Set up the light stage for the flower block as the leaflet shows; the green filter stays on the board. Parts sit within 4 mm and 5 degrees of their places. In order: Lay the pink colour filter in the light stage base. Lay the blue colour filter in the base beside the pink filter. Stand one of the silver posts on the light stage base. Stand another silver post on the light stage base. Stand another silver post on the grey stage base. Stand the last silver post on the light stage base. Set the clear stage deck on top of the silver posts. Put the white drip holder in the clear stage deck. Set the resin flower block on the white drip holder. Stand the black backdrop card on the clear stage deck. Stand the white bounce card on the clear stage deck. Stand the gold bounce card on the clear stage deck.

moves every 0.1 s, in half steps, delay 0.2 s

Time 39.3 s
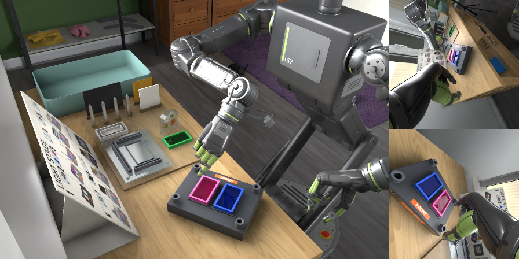C538 R503671436460591511470498405055t515499624i515594627m506543574r490540566l479539559e487628519 L565659379462586467565500424011t515472624i515435625m506457574r490460566l479461560e652654405

R440490582502488501500t500503500i500508498
R438488581502488501500t500504500
R440488580501488498500t500501500i500498500
R440488582501488498500t500506500i500484501m500500499r500500499l500500499e500478614
R440488582500488500500t500503500i500492500m500501500r500500501l500500501e509474609
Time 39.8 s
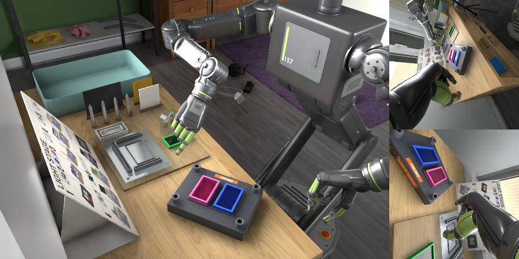C538 R487668457458591506482498402053t515504625i515600625m506543574r490540566l479539559e479624548 L565659379462586467565500424011t515472624i515435625m506457574r490460566l479461560e652654405

R440488582500486500500t500503500i500493499r500500501l500500501e517474604
R440488582500486500500t500503500i500493499m500500501
R440488582500488500500i500491500
R438488581500488500500t500508500i500495500
R440488580502488501500t500508500i500495500
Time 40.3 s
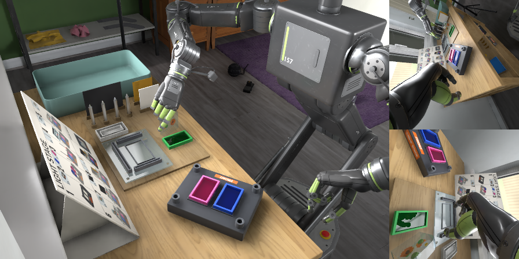C538 R470665478458591500495498400041t515509625i515584625m506544574r490540566l479539560e482617577 L565659379462586467565500424011t515472624i515435625m506457574r490460566l479461560e652654405

R440488582502486501500t500508500i500495500
R440488582500486500500t500503500i500495500
R440488582500486500500t500503500i500495500
R442490582500486500500t500504500i500495500
R440492580500486500500t500505500i500494500
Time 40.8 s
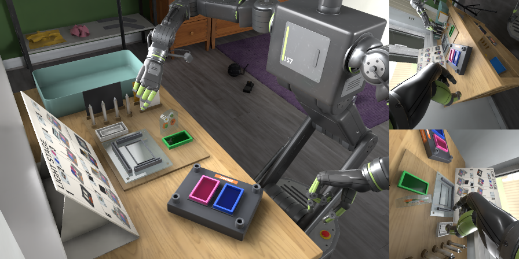C538 R452662501458591495508498400026t515518625i515575626m506543574r490540566l479539560e494613599 L565659379462586467565500424011t515472624i515435625m506457574r490460566l479461560e652654405

R445498575502488501500t500505500i500495500
R449506568502488501500t500502500i500498500
R470522542t500507499i500493499m500500499r500500499l500500499
R490532515t500501500i500499500m499500500
R502524501t500501500m499500500
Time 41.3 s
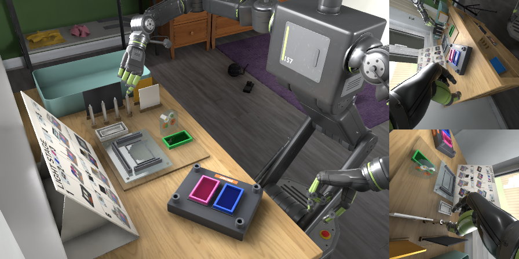C538 R437662520458590490519498402017t515524625i515568626m506543574r490540566l479539560e498613604 L565659379462586467565500424011t515472624i515435625m506457574r490460566l479461560e652654405

R503506499m500500501
Rr500500501
R502498501
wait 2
R503498499
hold
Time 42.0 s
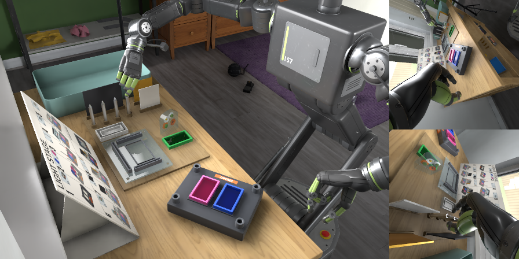C538 R436666521458590491519499402014t515526625i516567626m506543575r490540566l478539559e498613604 L565659379462586467565500424011t515472624i515435625m506457574r490460566l479461560e652654405

hold
hold
R501512496t500504499i500496499m500500499r500500499
R500526494t501508498i501492498m500500497r500500497l501500499
R500532496t500505500i500495500m500500499r500499500l501500500
R500528500m500500501r500500501
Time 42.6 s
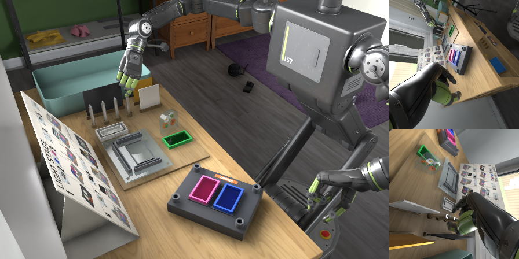C538 R437667520458590491519499402013t515527624i516566625m506543575r490540566l478539559e498614604 L565659379462586467565500424011t515472624i515435625m506457574r490460566l479461560e652654405

R502518501t499501501i499499501l500500501
Rt500503500i500496500
Rt500505500i500495500
Rt500505500i501495500
Rt500501500i500498500
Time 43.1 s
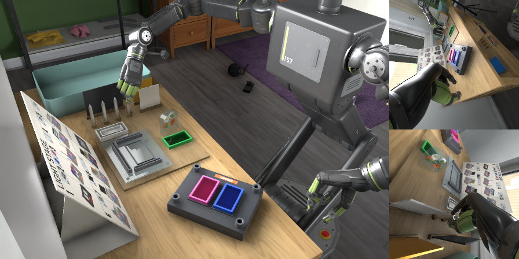C538 R436674520458590491519499402004t515533624i516560626m506543574r490540566l479539559e497615603 L565659379462586467565500424011t515472624i515435625m506457574r490460566l479461560e652654405

Rt501504498i501494498m500500499r500500499l500500499
Rt501509497i502490496m500500497r500500497l500500497
Rt501512496i502489496l501500497
R502494501m500500497r500500497
R502474501t501512496m500500497r500500497l501501498
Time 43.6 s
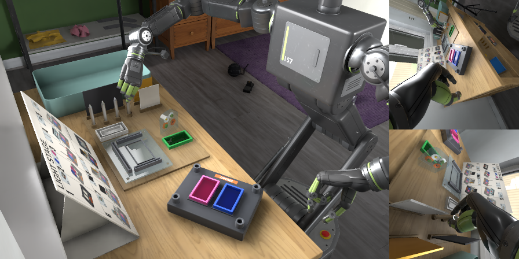C538 R436673520458590491519499402001t515534624i516557625m506543573r490540565l479539558e497615603 L565659379462586467565500424011t515472624i515435625m506457574r490460566l479461560e652654405

R503452497500498500500m500500497l500500498
R514442480500496500500m500500497r500500497l500500498e496486499
R530442458500494500500t501511497i502489496m500500497r500500497l500500498e490482492
R545460434500492500500e484492481
R558480420500490500500m500500497r500501497l500501498
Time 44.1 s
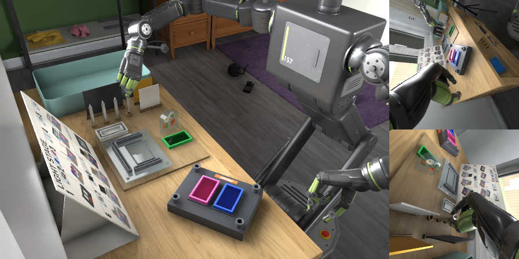C538 R438664517458590490521499402000t515535624i516557625m506544568r490540560l479539554e496612603 L565659379462586467565500424011t515472624i515435625m506457574r490460566l479461560e652654405

R562490413500490500500
R561490410498488499500
R561492410498488499500m500501498r499501499l500501499
R562492413500488500500
R562490413500488500500e468494440
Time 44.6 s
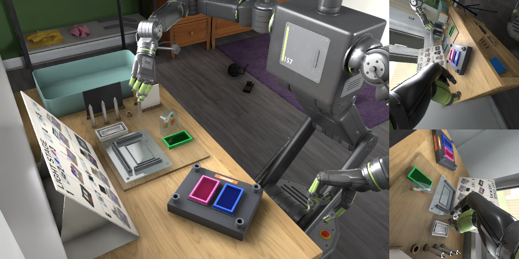C538 R452660497460591486529499404000t515535624i517557625m506544565r491541557l479541552e491613595 L565659379462586467565500424011t515472624i515435625m506457574r490460566l479461560e652655405

R562490415499490502500r500502499
R562490413497490501500
R562492413498488499500
R562492413500488500500
R562490413500488500500
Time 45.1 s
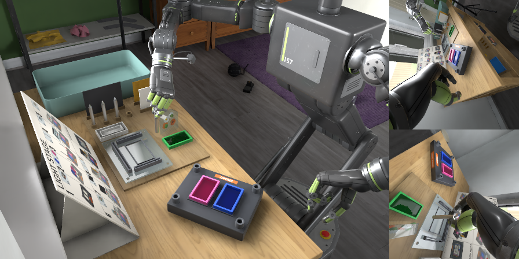C538 R469658473461590482539498408001t515535624i517557625m506545563r490543556l478541551e482613578 L565659379462586467565500424011t515472624i515435625m506457574r490460566l479461560e652655405

R562490413498488499500e487494413
R564490415497488501500
R561490417499490502500
R562492415500490500500
R562490415498488499500
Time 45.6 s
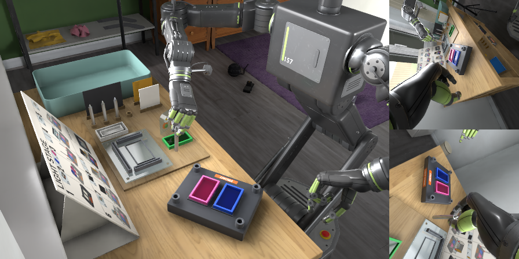C538 R487656447464590478550499413001t515535624i517557625m506545563r490543556l478541551e478612549 L565659379462586467565500424011t515472624i515435625m506457574r490460566l479461560e652654405

R564490415497488501500t502511496e516492405
R561492417499488502500
R561490417500488500500
R561488417498488499500
R561492417497488501500
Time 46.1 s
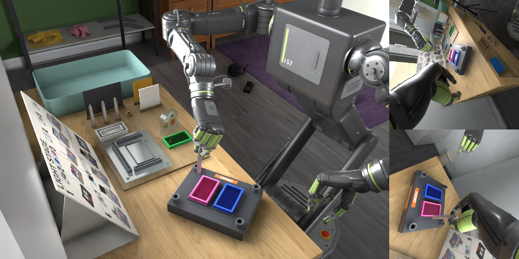C538 R502655425466591475558499419001t515535624i517557625m506545563r490543556l478541551e482611528 L565659379462587467565500424011t515472624i515435625m506457574r490460566l479461560e652655404

R561492417497490501500e551494410
R561492417498490499500
R556500423498490499500
R549512436498490499500
R530522462497494501500
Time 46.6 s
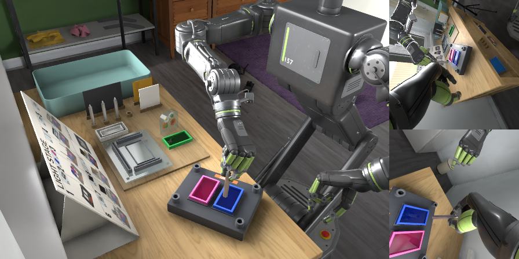C538 R519653401469591471566499425001t516535624i517557625m506545563r490543556l478541551e494610504 L565659379462586467565500424011t515472624i515435625m506457574r490460566l479461560e652654405

R511530489
R499522502
hold
hold
hold
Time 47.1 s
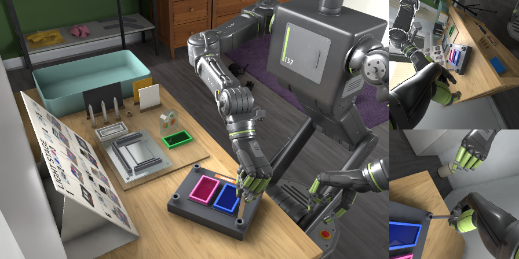C538 R526659392470590469569498428001t516535624i517557625m506545563r490543556l478541551e502615495 L565659379462586467565500424011t515472624i515435625m506457574r490460566l479461560e652655405

hold
hold
R498496506
Rt503511497
hold
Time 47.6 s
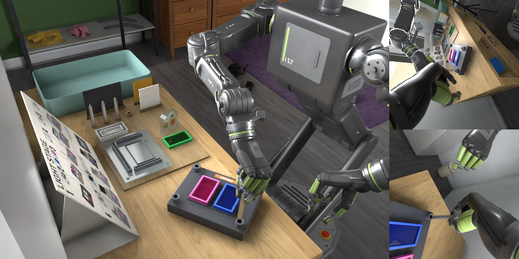C538 R526659392470590469569498428001t516535624i517557625m506545563r490543556l478541551e502615495 L565659379462586467565500424011t515472624i515435625m506457574r490460566l479461560e652655405

hold
R501502503499500497500
R501508503496500494500
R501510503
R501510503
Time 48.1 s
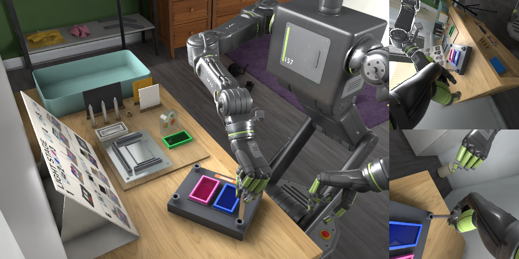C538 R526659392471591468569497428001t517535624i517557625m506545563r490543556l478541551e502615495 L565659379462586467565500424011t515472624i515435625m506457574r490460566l479461560e652655405

R501510503
R501510503
hold
hold
R500502504
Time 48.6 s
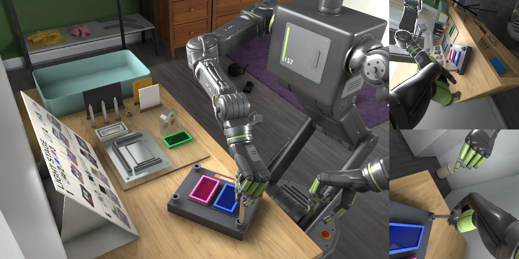C538 R526662392473590467569495428001t517535624i517557625m506545563r490543556l478541551e501618496 L565659379462586467565500424011t515472624i515435625m506457574r490460566l479461560e652655405

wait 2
R500492504
R500484504
hold
R501492503
Rt500511496
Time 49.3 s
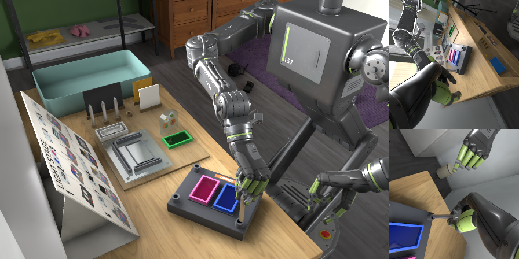C538 R526660392473590467569495428001t517535624i517557625m506545563r490543556l478541551e501618496 L565659379462586467565500424011t515472624i515435625m506457574r490460566l479461560e652655405

hold
hold
R500498500501500503500
R500498500504500506500
R502500501
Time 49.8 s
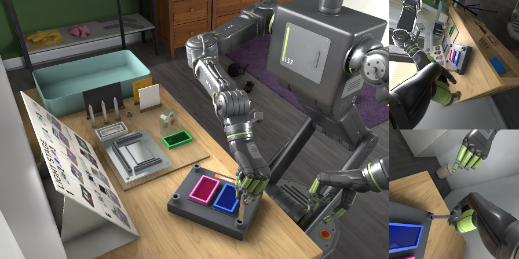C538 R526660392472591468569495428001t516535624i517557625m506545563r490543556l478541551e501617496 L565659379462586467565500424011t515472624i515435625m506457574r490460566l479461560e652655405

R501504503e504492495
R499508504e503500499
R499506504500500500500e503504497
R500506504
hold
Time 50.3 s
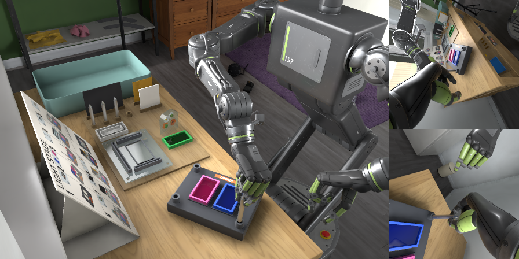C538 R526662391470590469569498428001t516535624i517557625m506545563r490543556l478541551e502616495 L565659379462586467565500424011t515472624i515435625m506457574r490460566l479461560e652654405

R501496503
hold
hold
R501506503
R501514503
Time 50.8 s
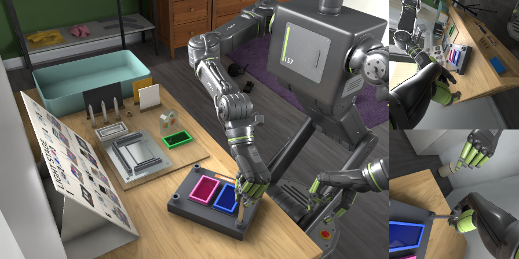C538 R526662391470590469569498428001t516535624i517557625m506545563r490543556l478541551e502616495 L565659379462586467565500424011t515472624i515435625m506457574r490460566l479461560e652654405

R501518503
R499514502t501508498i501492497
Rt500503499i500497499
Rt500499500i500501500
Rt500497500i500503500
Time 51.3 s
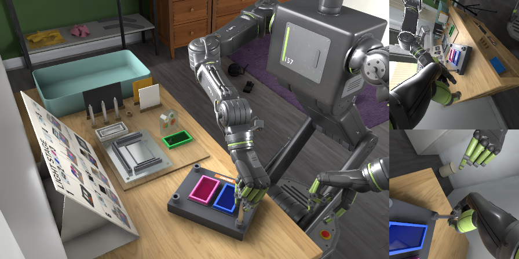C538 R526666391470591470569498428001t516535624i517557625m506545563r490543556l478541551e503619495 L565659379462586467565500424011t515472624i515435625m506457574r490460566l479461560e652654405

R500496504t500495500i500505500
Rt500491500i499510500m500500502r500498504l500499502
Rt500495500i499508500m500499507r500499503l500498505
Rt499498500i499504500m500499505r500498507l500499504
R501492503t499500500r500499504
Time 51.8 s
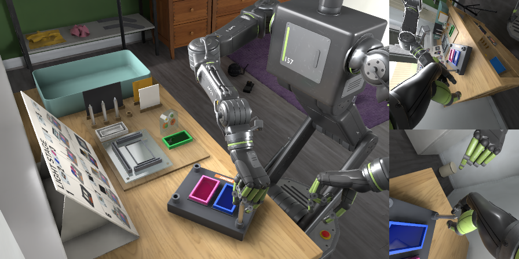C538 R526666391470590469569498428013t516527624i516565625m507545564r490542558l478541552e503619495 L565659379462586467565500424011t515472624i515435625m506457574r490460566l479461560e652654405

R501472503m500499504r500500504l501500502
R497452507r500500502
R483442526r500500502l500500502
R467448545500502500500m500500502r500500502l500500502
R448468566500504500500m500501502r500500502e449478557
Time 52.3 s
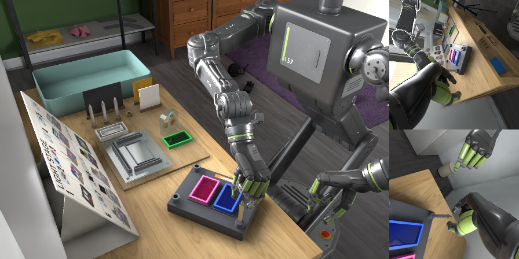C538 R525660392470590469569499428014t515526624i515567625m507543572r490541564l479540557e502616495 L565659379462586467565500424011t515472624i515435625m506457574r490460566l479461560e652654405

R438490581500504500500r500499501
R433500588500504500500
R433502588500504500500l500499501
R431504587500504500500
R433504588500504500500e466502586
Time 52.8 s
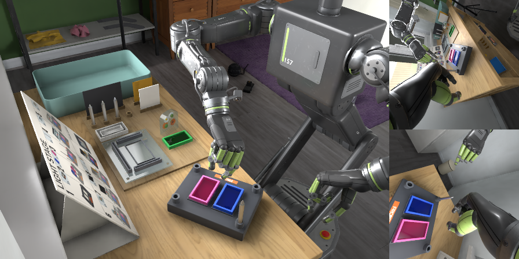C538 R510654411469590470567498426014t515526624i515567625m507543574r490540566l478540559e488612512 L565659379462586467565500424011t515472624i515435625m506457574r490460566l479461560e652655404

R434504586501506498500e472498586
R433502588l501500500
R432504589502504501500
R434502586500504500500
R434504586500504500500
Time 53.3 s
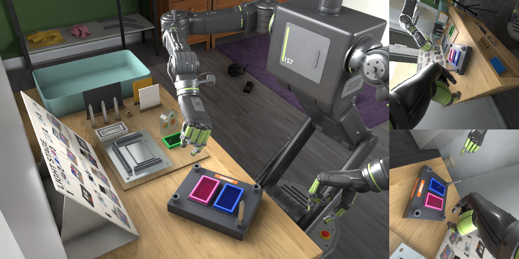C538 R491656434468590471564498423014t515526624i515567625m507543574r490540566l479539560e479614537 L565659379462586467565500424011t515472624i515435625m506457574r490460566l479461560e652655405

R433502588500506500500
R433502588e505500579
R433502588500504500500e510496579
R431502587500504500500
R434502586502504501500
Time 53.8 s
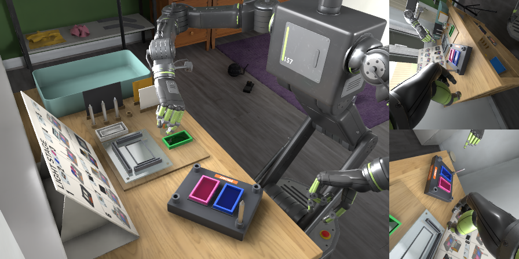C538 R473657457466590472561498420014t515526624i515567625m507543574r490540566l479539560e479616561 L565659379462586467565500424011t515472624i515435625m506457574r490460566l479461560e652654405

R434502586502506501500
R434502586500506500500
R433504588500504500500
R433504588500504500500
R434502586500504500500e517496539
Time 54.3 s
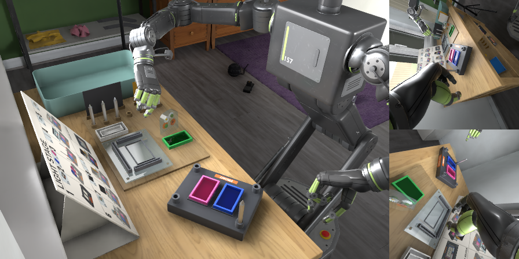C538 R455658480464590473557498418014t515526624i515567625m507543574r490540566l479539560e483617579 L565659379462586467565500424011t515472624i515435625m506457574r490460566l479461560e652654405

R434502586500504500500e513492531
R433500588500506500500
R436504586
R440510582502504501500
R445518573502504501500
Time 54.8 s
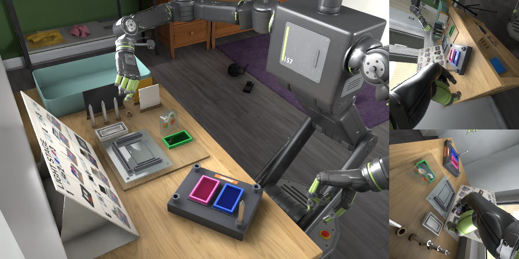C538 R436659503463589474553497415014t515526624i515567625m507543574r490540566l479539560e487617589 L565659379462586467565500424011t515472624i515435625m506457574r490460566l479461560e652654405

R468530543
R490536515500502500500
R501524503
hold
hold
